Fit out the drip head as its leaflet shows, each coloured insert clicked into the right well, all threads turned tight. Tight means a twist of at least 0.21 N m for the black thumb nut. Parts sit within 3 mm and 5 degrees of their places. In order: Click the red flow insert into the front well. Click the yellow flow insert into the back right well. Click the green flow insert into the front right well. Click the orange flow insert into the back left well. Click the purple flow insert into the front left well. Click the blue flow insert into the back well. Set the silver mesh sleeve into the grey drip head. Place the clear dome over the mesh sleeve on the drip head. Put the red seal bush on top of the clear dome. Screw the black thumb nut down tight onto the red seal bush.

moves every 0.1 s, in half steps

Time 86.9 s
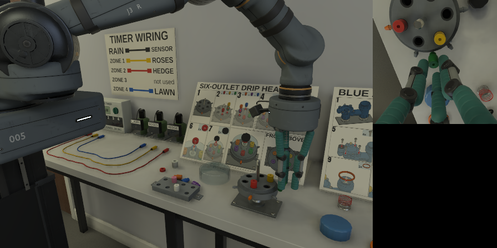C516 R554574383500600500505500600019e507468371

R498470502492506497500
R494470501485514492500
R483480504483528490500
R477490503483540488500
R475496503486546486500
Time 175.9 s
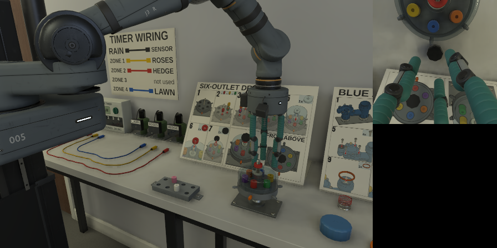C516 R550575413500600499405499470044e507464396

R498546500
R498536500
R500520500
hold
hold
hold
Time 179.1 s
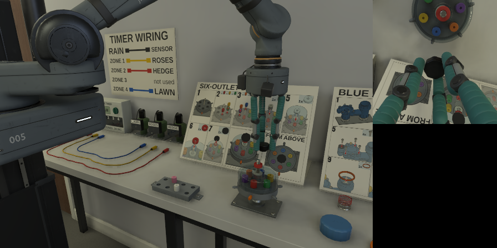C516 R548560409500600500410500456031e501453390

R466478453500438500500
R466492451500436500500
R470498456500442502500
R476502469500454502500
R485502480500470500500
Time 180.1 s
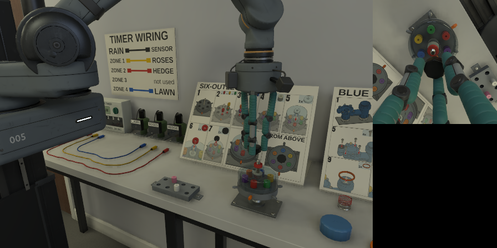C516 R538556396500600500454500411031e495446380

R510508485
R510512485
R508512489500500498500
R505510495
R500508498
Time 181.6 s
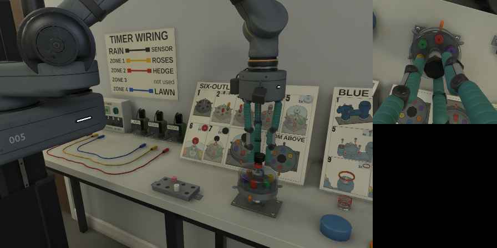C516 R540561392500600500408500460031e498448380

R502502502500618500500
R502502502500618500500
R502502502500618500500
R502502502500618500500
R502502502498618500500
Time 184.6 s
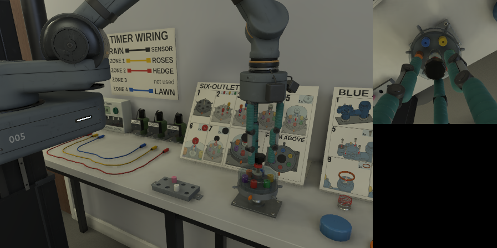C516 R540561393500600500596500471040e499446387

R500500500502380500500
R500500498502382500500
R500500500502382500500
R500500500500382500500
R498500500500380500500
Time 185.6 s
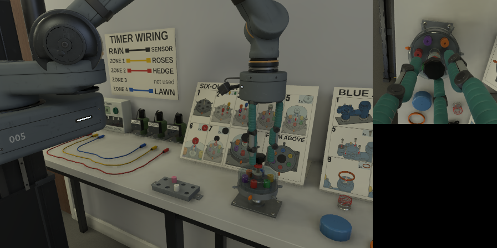C516 R540561393499600499472501596040e499447383

R500500500502382500500
R500500498500382500500
R500500500500382500500
R500500500500382500500
R500500500500382500500
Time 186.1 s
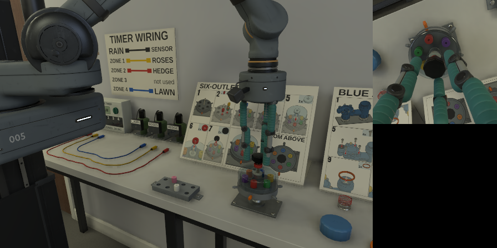C516 R540561393501600499400501506040e499448381

R500500500500382502500
R500500500500382502500
R500500500502382500500
R500500500502390500489
R500500500500430500500
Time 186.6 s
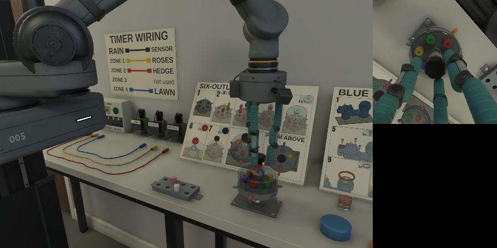C516 R540561393500600500449500414040e498449379

R500500500500486500500
R500500502500548500500
R500500502500596500500
R500500502500616500500
R500500502500620500500
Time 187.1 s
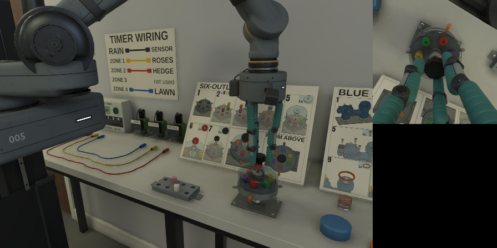C516 R540561392500600500414500448032e498448379

R500500502500618500500
R500500502500620500500
R500500502500618500500
R500500502500620500500
R500500502500620500500e504494515
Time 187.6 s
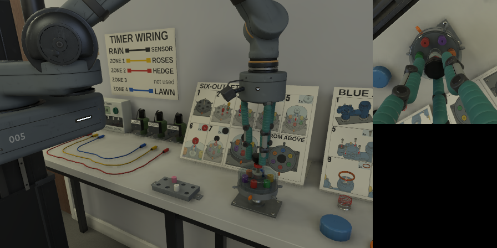C516 R540561392500600499416500555032e499447381

R502500502500618500500
R502500502500618500500
R502500502500620498500
R502500502500620498500
R502500502500618500500
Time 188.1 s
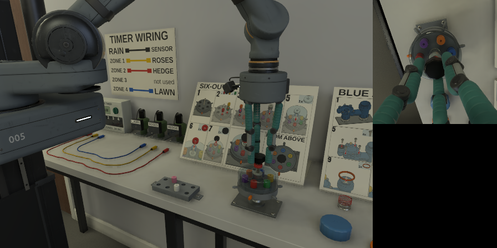C516 R540561392500600500514500599032e499446384

R502500502500618500500
R502500502498618500500
R502500502498620500500
R502500502498620498500
R502500502498618498500
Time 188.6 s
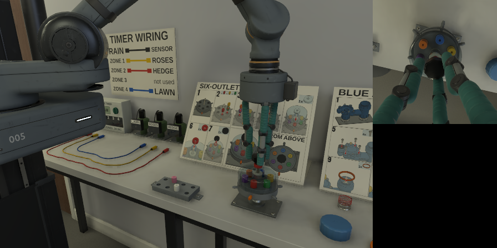C516 R540561392499600500591501541032e499446386

R502500502500618500500
R502500502500618500500
R502500502498618500500
R502500502498620500500
R502500502500610500500
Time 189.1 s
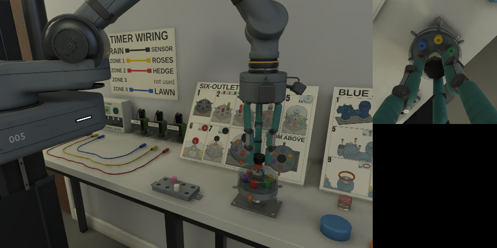C516 R540561392500600500569500428032e499446388

R502500502500568500500
R502500502500526500500
hold
hold
R502500502500500500508
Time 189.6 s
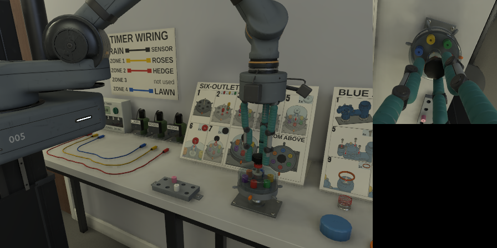C516 R540561392500600500543500410032e499446389

R502500502500492500500
R500500500500450500500
R498500498500404500500
R500500498502384500500
R500500500502382500500
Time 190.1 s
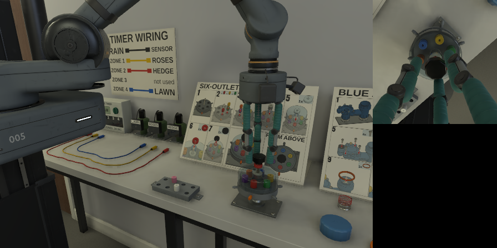C516 R540561393500600500586500449040e499446388

R500500500500382500500
R500500500500382500500
R500500500502380500500
R500500498502380500500
R500500498500382500500
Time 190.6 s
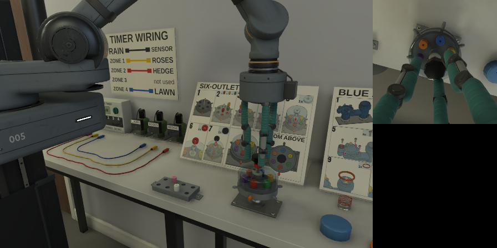C516 R540561393500600500583500555040e499446385

R500500500500380500500
R500500502502382502500
R500500500502382502500
R500500498500382500500
R500500500500382500500
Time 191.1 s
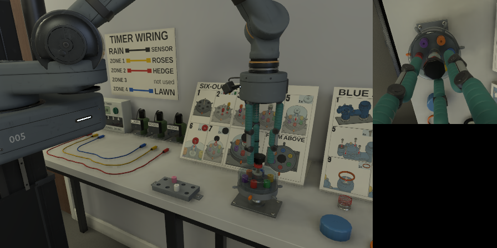C516 R540561393500600499486500599040e499447383

R500500500502382500500
R500500500502380500500
R500500498500380500500
R500500500500382500500
R500500502500380502500
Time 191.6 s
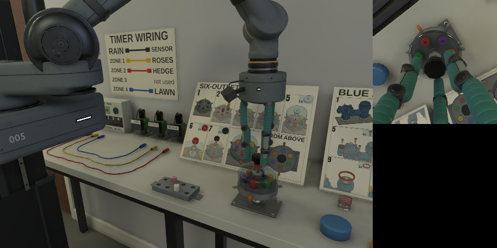C516 R540561393501600500405501530040e499447381

R500500500500382502500
R500500500500382500500
R500502500502382500500
R500500500502382500500
R500500500500390500489
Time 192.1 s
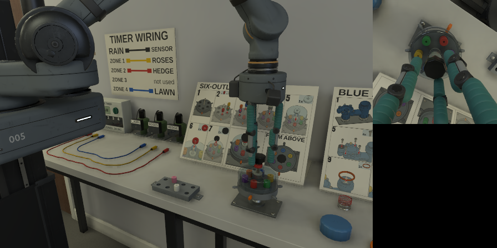C516 R540561393500600500431500427040e498449379

R500500500500432500500
R500500500500484500500
R500500500500548500500
R500500502500596500500
R500500502500616500500
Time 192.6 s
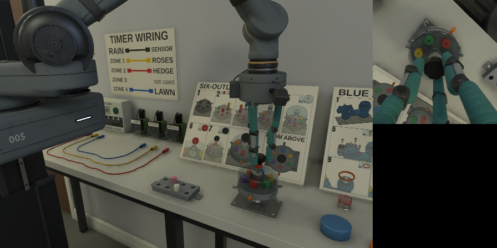C516 R540561392501600500435500424031e498448379

R500500502500620500500
R500500502500620500500
R500500502500618500500
R502500502500620500500
R502500502500620500500
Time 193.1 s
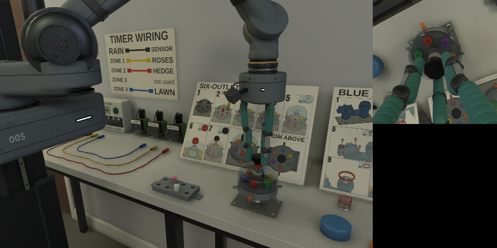C516 R540562392500600500407500537031e499448381

R502500502500618500500
R502500502500620500500
R502500502500618500500
R502500502500620500500
R502500502500620500500
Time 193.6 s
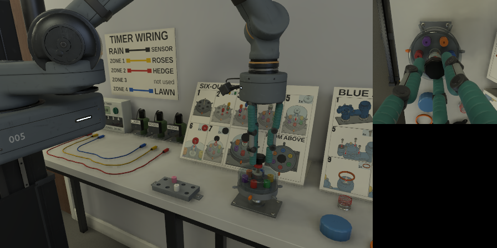C516 R540562392500600500482500598031e500447382

R502500502500618500500
R502500502498618500500
R502500502498620500500
R502500502500618500500
R502500502500618498500e498496516
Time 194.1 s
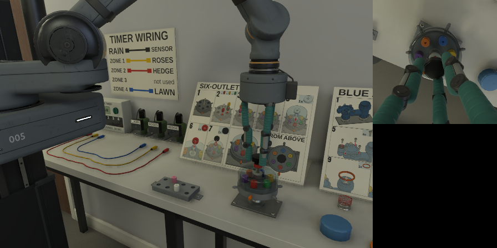C516 R540562392499600500581501559031e500447384

R502500502498620500500
R502500502498618500500
R502500502500618498500
R502500502500620498500
R502500502498620500500
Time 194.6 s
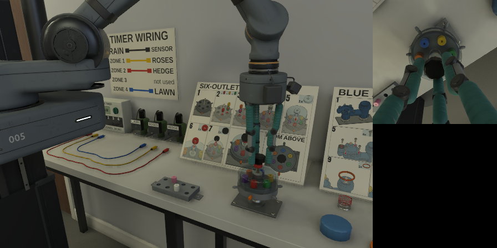C516 R540562392500600501588500453031e499446387

R502500502498610500500
R502500502500570500500
R502500502500524500500
hold
hold
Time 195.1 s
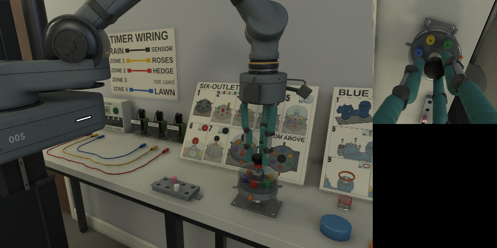C516 R540562392500600501541500409031e499446389

R502500502500500500508
R502500502500492500500
R502500502500450500500
R500500500500406500500
R498500498500384500500
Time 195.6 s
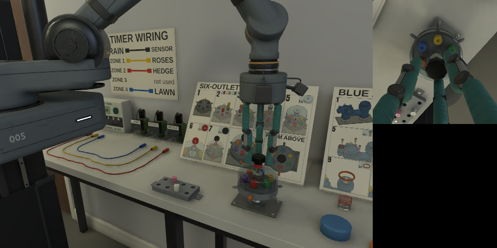C516 R540562393500600500571500429039e499446388

R498500498500382500500
R500500500502380500500
R500500500502380500500
R500500500500382500500
R500500500500382500500
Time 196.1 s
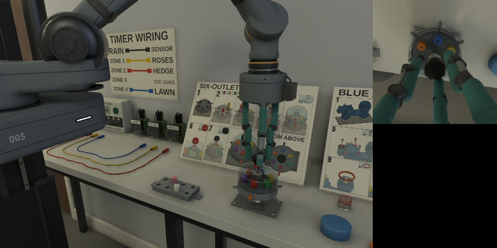C516 R540562393500600500590500544039e499446386

R500500500502382500500
R500500498502380502500
R500500498500382500500
R500500500500382500500
R500500502500382500500
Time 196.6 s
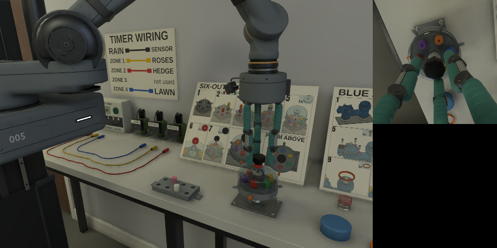C516 R540562393500600499499501600039e500447384

R500500500502382502500
R500500498502380502500
R500500498500382500500
R500500500500382500500
R500500502500382500500
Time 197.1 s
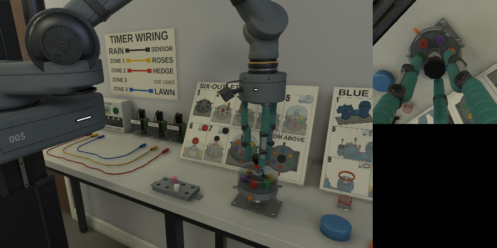C516 R540562393500600499410501543039e499447382

R500500500502382500500
R500500500502382502500
R500500500500380502500
R500500500500380500500
R500500500500382500500
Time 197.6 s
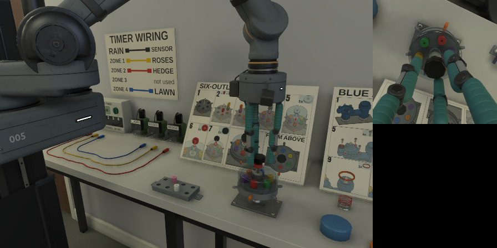C516 R540562393500600500422500437039e499448380

R500500500502390500490
R500500500502430500500
R500500500500484500500
R500500500500544500500
R502500500500588500500
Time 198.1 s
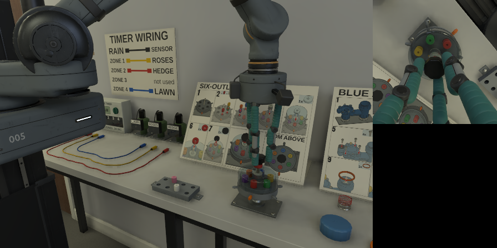C516 R540562393500600500442500418032e499449379

R502500500498608500500
R502500500498610500500
R502500500500610500500
R500500500500610498500
R500500502498610500500
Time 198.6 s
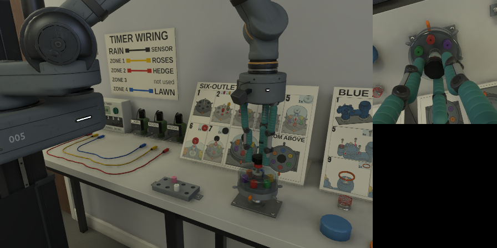C516 R540562393500600500402500517032e499448380

R500500502500610500500
R500500502500610500500
R500500502500610500500
R500500502500608500500
R500500502500608500500
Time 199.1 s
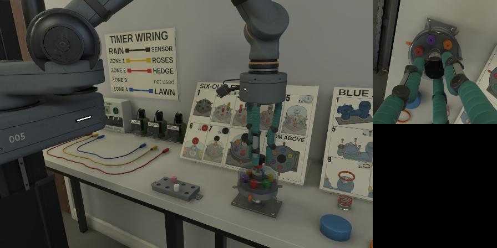C516 R540562392500600500464500593031e500447382

R500500502500610500500
R500500502500610500500
R500500502500610500500
R500500502498610500500
R500500502498608500500
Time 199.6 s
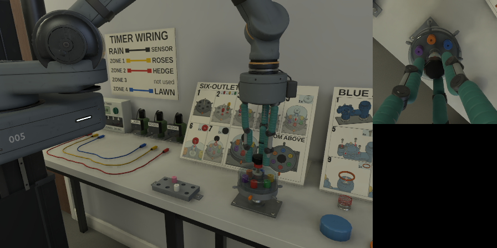C516 R540562392500600500554500584031e500447384

R502500502500610500500
R502500502500610500500
R502500502500608500500
R502500502500608500500
R502500502500602500500
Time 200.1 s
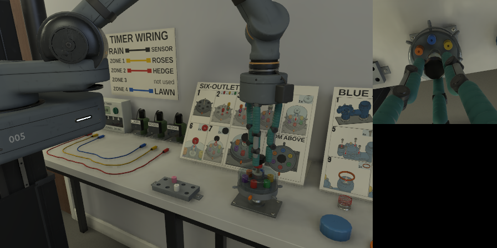C516 R540562392499600501599501488031e500446385

R502500502500564500500
hold
hold
hold
R502500502500500500508
R502500502500494500500
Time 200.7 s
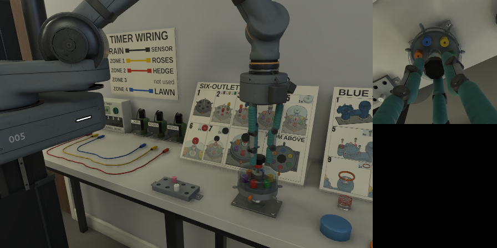C516 R540562392500600501595501469032e500446386

R502500502500450500500
R500500500500406500500
R498500498500384500500
R498500498502380500500
R500500500502380500500
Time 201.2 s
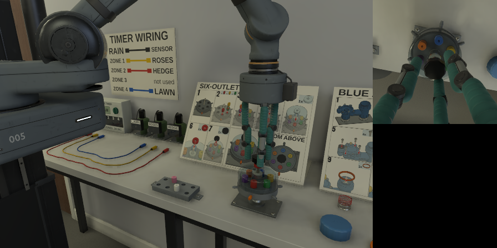C516 R540562393500600500588500548040e500447385

R500500500502382500500
R500500500500382500500
R500500500500382500500
R500500500500382500500
R500500498502382502500
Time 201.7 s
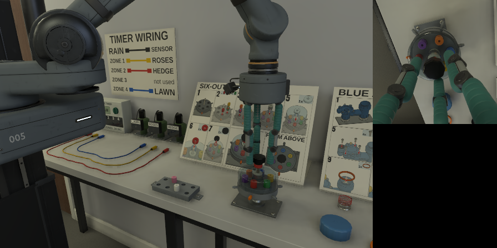C516 R540562393500600499495501600040e500447383

R500500500502382502500
R500502500500380500500
R500502500500380500500
R500500500500382500500
R500500500502380500500
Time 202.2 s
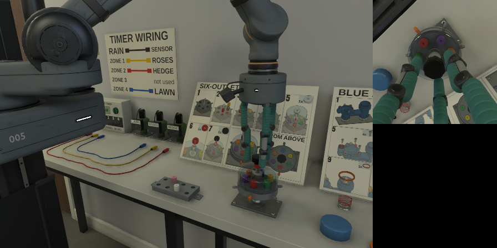C516 R540562393500600499413501549040e499448381

R500500498502382502500
R500500500500382500500
R500500502500382500500
R500500500500380500500
R500500500500390500484
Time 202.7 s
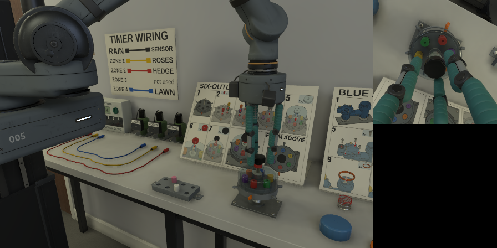C516 R540562393500600500418500443040e499449379

R500500498500432500500
R500500500500484500500
R500500500500548500500
R502500500500596500500
R502500500500616500500
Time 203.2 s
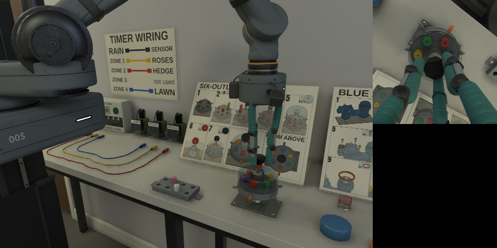C516 R540562393500600500421500439031e499449379

R502500500500620500500e504492513
R500500500500620500500
R500500502500620500500
R500500500498618500500
R500500500498618500500
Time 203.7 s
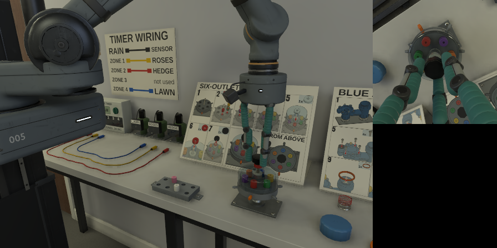C516 R540562392500600500411500545031e499448382

R500500502498620500500
R500500502498620500500
R500500502500620500500
R500500502500618500500
R500500502500618500500
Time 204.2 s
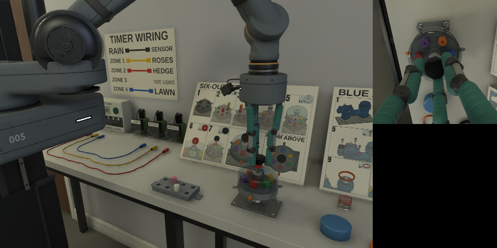C516 R540562392500600500502500600031e500447383

R500500502500620500500
R500500502498620500500
R500500502498620500500
R502500502500618500500
R502500502500618500500
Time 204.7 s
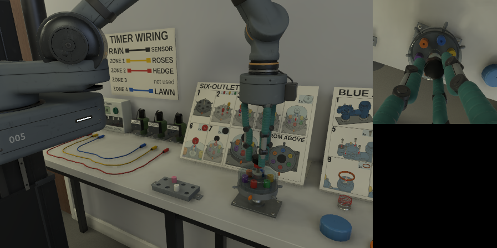C516 R540562392500600500591500541031e500447385

R502500502500618500500
R502500502500612500500
R502500502500572500500
hold
hold
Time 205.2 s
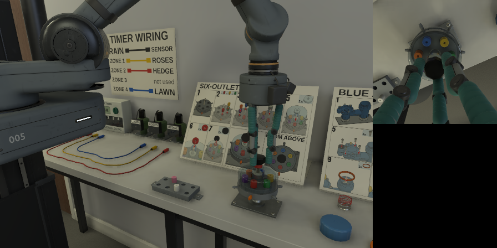C516 R540562392500600501595500469031e500446387

R502500502500504500500
hold
R502500502500504500519
R502500502500502500500
R500502500500498500500
R498502498
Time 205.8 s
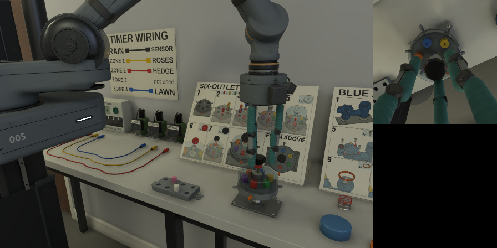C516 R540562393500600501595500468043e500447387

hold
hold
hold
R500486500
R500470500502500500520
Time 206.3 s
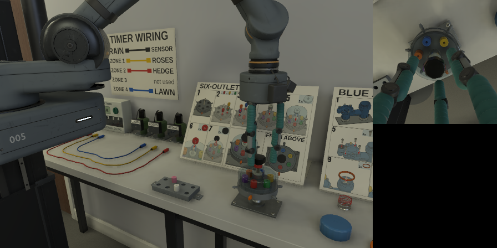C516 R540560392500600501595500469050e499446387

R498456498
R497444494
R492438485
R485436476
R482436469498500502500
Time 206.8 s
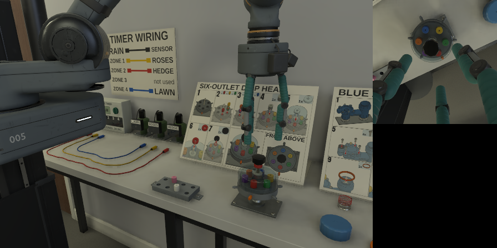C516 R538544388501600501595500469070e491438383

R482440471
R487454478
R490470485
R495486491
hold
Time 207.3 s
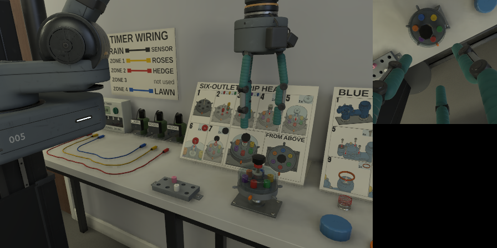C516 R535535384500600501595500469070e484433379

hold
hold
hold
hold
hold
